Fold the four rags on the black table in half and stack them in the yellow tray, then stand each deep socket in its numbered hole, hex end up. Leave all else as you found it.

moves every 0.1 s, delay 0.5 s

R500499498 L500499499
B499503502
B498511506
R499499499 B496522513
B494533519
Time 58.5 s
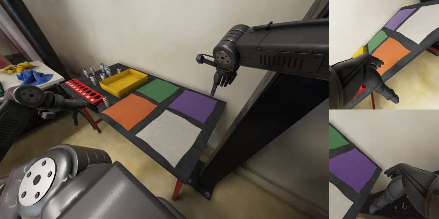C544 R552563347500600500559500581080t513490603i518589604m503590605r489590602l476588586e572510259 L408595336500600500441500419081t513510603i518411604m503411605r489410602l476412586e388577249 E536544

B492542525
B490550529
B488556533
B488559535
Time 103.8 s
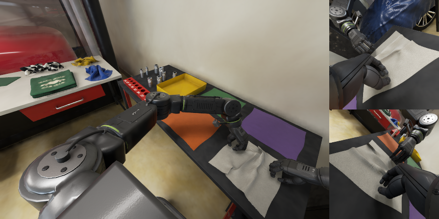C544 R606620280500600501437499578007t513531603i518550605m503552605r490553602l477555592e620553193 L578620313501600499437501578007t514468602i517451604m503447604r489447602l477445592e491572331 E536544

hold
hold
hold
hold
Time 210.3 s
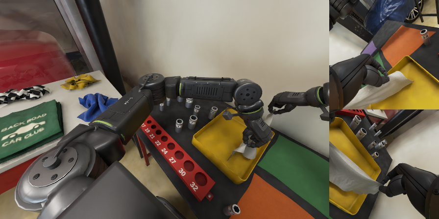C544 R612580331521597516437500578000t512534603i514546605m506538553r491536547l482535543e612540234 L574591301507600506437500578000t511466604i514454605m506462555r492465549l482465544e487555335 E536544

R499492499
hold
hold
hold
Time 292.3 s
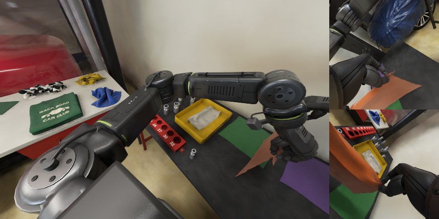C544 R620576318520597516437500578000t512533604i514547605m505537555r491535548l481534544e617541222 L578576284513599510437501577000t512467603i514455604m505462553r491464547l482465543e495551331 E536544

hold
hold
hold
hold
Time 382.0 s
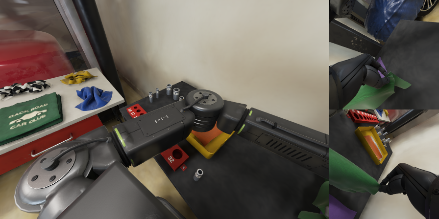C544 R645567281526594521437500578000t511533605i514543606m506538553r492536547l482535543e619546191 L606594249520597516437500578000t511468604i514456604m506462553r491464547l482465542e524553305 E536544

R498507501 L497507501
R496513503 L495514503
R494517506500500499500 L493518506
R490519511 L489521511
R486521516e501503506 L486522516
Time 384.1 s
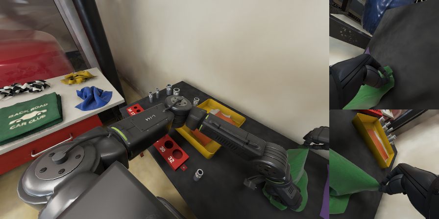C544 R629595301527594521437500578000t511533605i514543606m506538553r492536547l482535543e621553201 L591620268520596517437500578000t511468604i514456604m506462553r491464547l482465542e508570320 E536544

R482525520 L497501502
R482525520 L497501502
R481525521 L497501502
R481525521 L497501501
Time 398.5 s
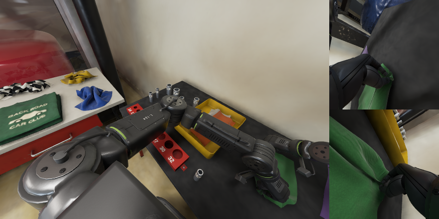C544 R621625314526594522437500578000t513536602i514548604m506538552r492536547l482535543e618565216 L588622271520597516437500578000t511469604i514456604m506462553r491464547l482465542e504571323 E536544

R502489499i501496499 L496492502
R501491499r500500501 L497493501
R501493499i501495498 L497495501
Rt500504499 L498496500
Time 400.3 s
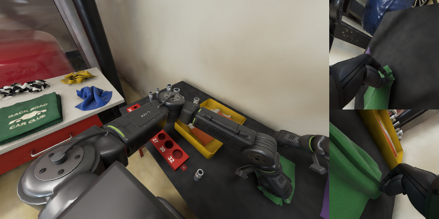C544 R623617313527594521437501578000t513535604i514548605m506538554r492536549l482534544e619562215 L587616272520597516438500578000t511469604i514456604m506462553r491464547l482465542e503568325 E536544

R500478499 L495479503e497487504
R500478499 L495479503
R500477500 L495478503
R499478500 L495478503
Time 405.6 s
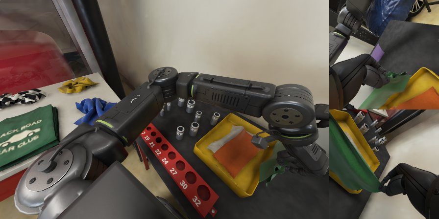C544 R625579312527594522437500578000t513535604i514548605m506538554r492536549l482534544e620547213 L582580277520597516437500578000t511469604i514456604m506462553r491464547l482465542e499547328 E536544

hold
hold
hold
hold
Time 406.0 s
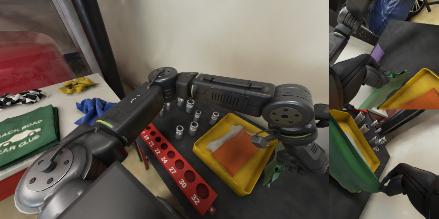C544 R625580313526594522437499578000t513535604i514548605m506538554r492536549l482534544e619547214 L581580278520597516437500578000t511469604i514456604m506462553r491464547l482465542e498548329 E536544

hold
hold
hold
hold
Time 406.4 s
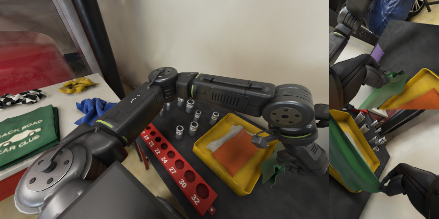C544 R625580313526594522437499578000t513535604i514548605m506538554r492536549l482534544e619547214 L581580278520597517437500578000t511469604i514456604m506462553r491464547l482465542e498548329 E536544

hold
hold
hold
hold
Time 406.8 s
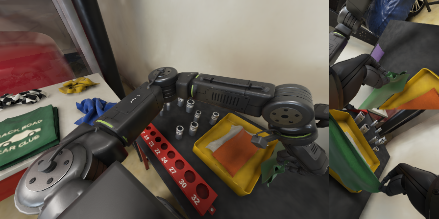C544 R625580313526594522437499578000t513535604i514548605m506538554r492536549l482534544e619547214 L581580278520597517437500578000t511469604i514456604m506462553r491464547l482465542e498548329 E536544

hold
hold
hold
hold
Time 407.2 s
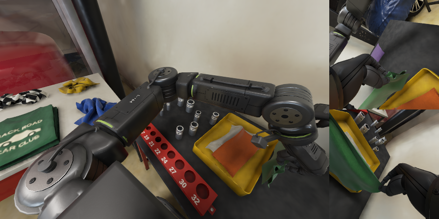C544 R625580313526594522437499578000t513535604i514548605m506538554r492536549l482534544e619547214 L581580278520597517437500578000t511469604i514456604m506462553r491464547l482465542e498548329 E536544

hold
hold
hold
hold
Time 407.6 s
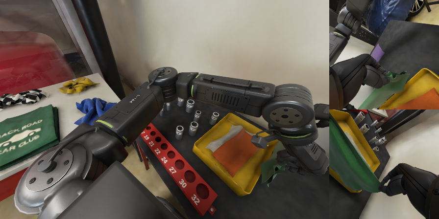C544 R625580313526594522437499578000t513535604i514548605m506538554r492536549l482534544e619547214 L581580278520597517437500578000t511469604i514456604m506462553r491464547l482465542e498548329 E536544

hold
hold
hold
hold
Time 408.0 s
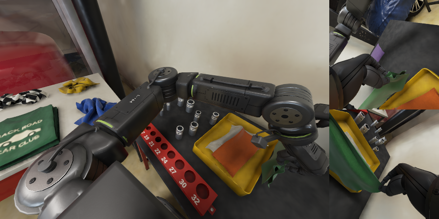C544 R625580313526594522437499578000t513535604i514548605m506538554r492536549l482534544e619547214 L581580278520597517437500578000t511469604i514456604m506462553r491464547l482465542e498548329 E536544

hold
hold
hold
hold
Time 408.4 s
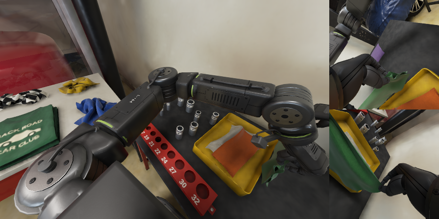C544 R625580313526594522437499578000t513535604i514548605m506538554r492536549l482534544e619547214 L581580278520597517437500578000t511469604i514456604m506462553r491464547l482465542e498548329 E536544

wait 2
R497499501 L497500501
R496499502 L496500502
R494500505 L494500505
R493500507 L493501507
R491502509 L491502509
R490503510 L490504510
R490505510 L490506510
R490506510 L490509510
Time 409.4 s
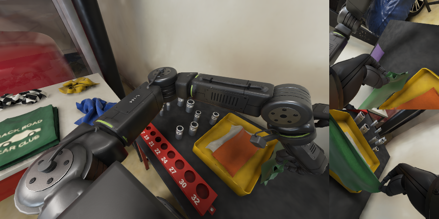C544 R624580313526594522437499578000t513535604i514548605m506538554r492536549l482534544e619547214 L581580278520597517437500578000t511469604i514456604m506462553r491464547l482465542e497548329 E536544

R491508509 L492511509
R492510508 L493513507
R493511507 L493513506
R494512506 L493514506
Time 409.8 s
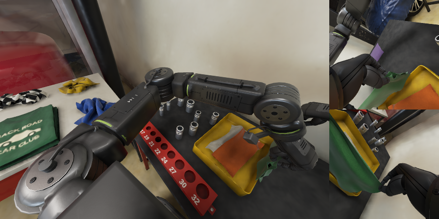C544 R622580316526594522437499578000t513535604i514548605m506538554r492536549l482534544e619547216 L579581281520597517437500578000t511469604i514456604m506462553r491464547l482465542e495549331 E536544

R494512505 L493514506
R493512506 L494514506
R493512507 L493513507
R492511507 L493513507
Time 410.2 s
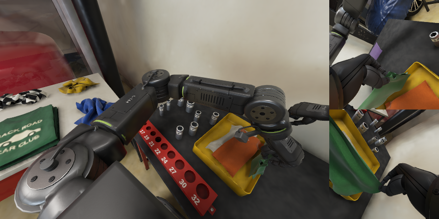C544 R620583319526594522437499578000t513535604i514548605m506538554r492536549l482534544e619548219 L577584284520597517437500578000t511468604i514456604m506462553r491464547l482465542e492551333 E536544

R492511507 L492513508
R492510507 L492512508
R492511508 L492512508
R492511508 L492512508
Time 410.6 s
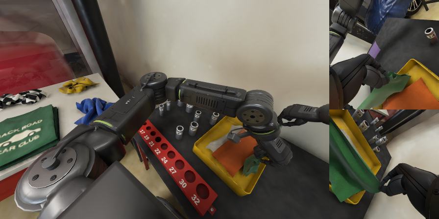C544 R618587321526594522437499578000t513535604i514548605m506538554r492536549l482534544e618550220 L575589286520597517437500578000t511469604i514456604m506462553r491464547l482465542e489554334 E536544

R492511508 L492512508
R492510508e498502511 L492511508
R492510508 L492511508
R491510509 L491511508
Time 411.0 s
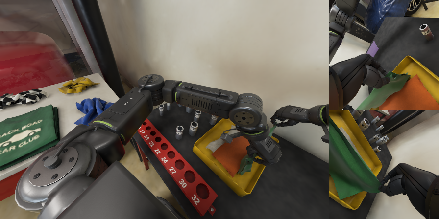C544 R617591323526594522437499578000t513535604i514548605m506538554r492536549l482534544e618551223 L573593288520597517437500578000t511468604i514456604m506462553r491464547l482465542e487556335 E536544

R491511509 L491512509
R492511509 L491512509
R492510508 L492512509
R491510508 L492511508
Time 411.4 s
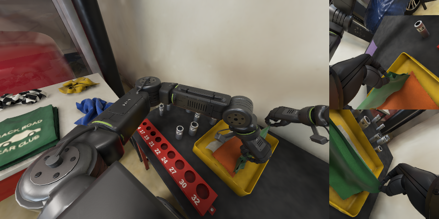C544 R614595326526594522437499578000t513535604i514548605m506538554r492536549l482534544e617553225 L571597291520597517437500578000t511468604i514456604m506462553r491464547l482465542e483559336 E536544

R491510508 L492511508
R491511509 L491511509
R491511509 L491511509
R492511509 L491511509
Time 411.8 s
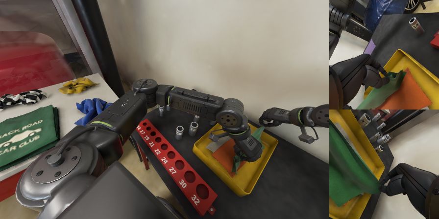C544 R612599329526594522437499578000t513535604i514548605m506538554r492536549l482534544e616554228 L568602294520597517437500578000t511468604i514456604m506462553r491464547l482465542e480562337 E536544

R492510509 L492511509
R492510509500500499500 L492511508
R492510508 L492511508
R491510508 L491511509
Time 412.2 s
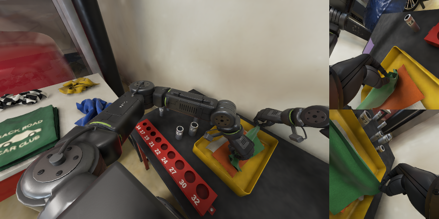C544 R609602332526594522437499578000t513535604i514548605m506538554r492536549l482534544e615556231 L566605296520597517437500578000t511468604i514456604m506462553r491464547l482465542e477564337 E536544

R491510508 L491511509
R492511509 L491511509
R492511509 L492512508
R492511509 L492512508
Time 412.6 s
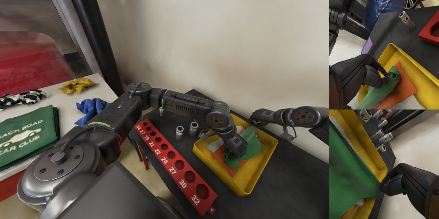C544 R608606334526594522437500578000t513535604i514548605m506538554r492536549l482534544e613558234 L564608299520597517437500578000t511468604i514456604m506462553r491464547l482465542e473566338 E536544

R492511508 L492511508
R491510508e493503512 L492511509i502512495e491503501
R491510508 L492511509e491503501
R492510509 L492511508e491503501
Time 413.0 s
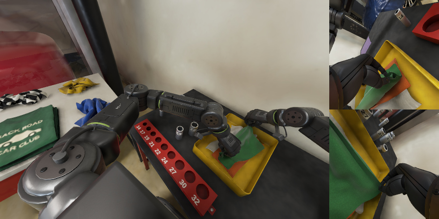C544 R605609337527594522437500578000t513535604i514548605m506538554r492536549l482534544e612559237 L561612302520597517437500578000t511468604i514456604m506462553r491464547l482465542e470568338 E536544

R493509508 L492510508t503487495
R494509506 L493509507
R494506505 L495507505
R496505503 L496505503
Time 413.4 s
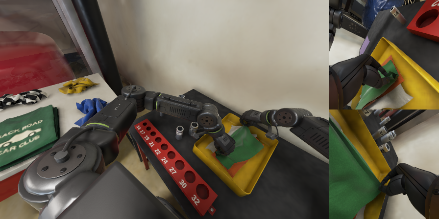C544 R602613340527594522437500578000t513535604i514548605m506538554r492536549l482534544e610561240 L559616305520597516437500578000t511469604i514456604m506462553r491464547l482465542e467569338 E536544

R497502502
hold
L499500500
hold
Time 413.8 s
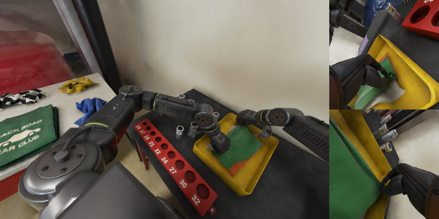C544 R600615343527594522437500578000t513535604i514548605m506538554r492536549l482534544e608561243 L557619308520597516437500578000t511469604i514456604m506462553r491464547l482465542e464569338 E536544

hold
hold
hold
hold
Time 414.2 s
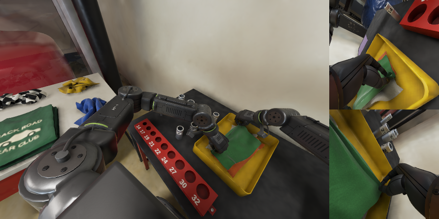C544 R600616344527594522437500578000t513535604i514548605m506538554r492536549l482534544e607562244 L556620309520597516437500578000t511469604i514456604m506462553r491464547l482465542e463570338 E536544

L500499499
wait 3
R499500499 L499500500
hold
R498501500 L498501501499500500500
L497501502
R498501500 L496502503
R498500500500500501500 L496502503
R499500500 L496502502
R499500500 L497501502
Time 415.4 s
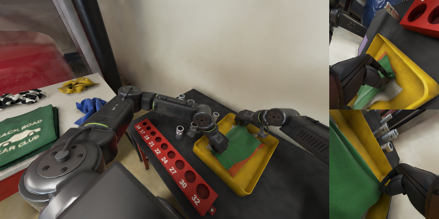C544 R600617344527594522437500578000t513535604i514548605m506538554r492536549l482534544e607562244 L556620309520597517437500578000t511469604i514456604m506462553r491464547l482465542e463570338 E536544

hold
hold
hold
hold
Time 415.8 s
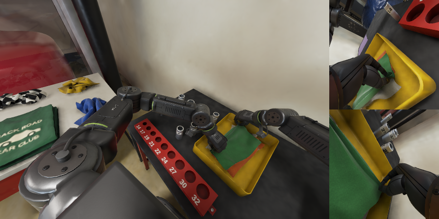C544 R599617344527594522437500578000t513535604i514548605m506538554r492536549l482534544e607562245 L556621310520597516437501578000t511469604i514456604m506462553r491464547l482465542e462570338 E536544

hold
hold
hold
hold
